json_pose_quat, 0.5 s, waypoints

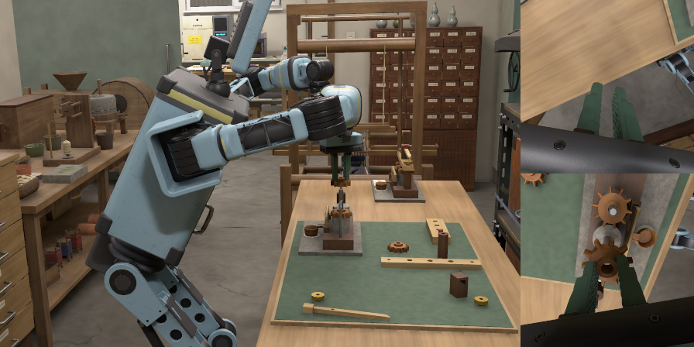R 458 -4 202, 0 0 -100, -95 -30 0, 23. L 428 348 263, 0 0 -100, -73 -69 0, 14. Base. Camera 254 -1863 671, -1 97 -24, 100 1 -3
{"right": {"position": [0.458, -0.004, 0.202], "rotation": [0.000, -0.805, 0.593, 0.001], "gripper": 0.023}, "left": {"position": [0.428, 0.348, 0.263], "rotation": [0.001, -0.918, 0.397, -0.001], "gripper": 0.014}, "base": [0.000, 0.000, 0.000]}

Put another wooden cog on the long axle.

{"right": {"position": [0.458, -0.004, 0.178], "rotation": [0.001, -0.806, 0.592, -0.001], "gripper": 0.000}}
